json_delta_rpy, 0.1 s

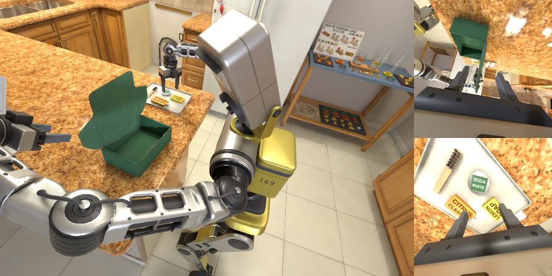R 470 -415 72, -2 5 -100, -60 -80 -2, 70. L 530 211 251, -9 -76 -65, 99 -12 0, 60. Base. Camera 77 496 677, 11 -71 -69, -95 -28 13

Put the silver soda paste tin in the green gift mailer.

{"right": {"position": {"x": 10.1, "y": -5.3, "z": -0.8}, "rotation": {"roll": -0.5, "pitch": -0.2, "yaw": 5.4}}}
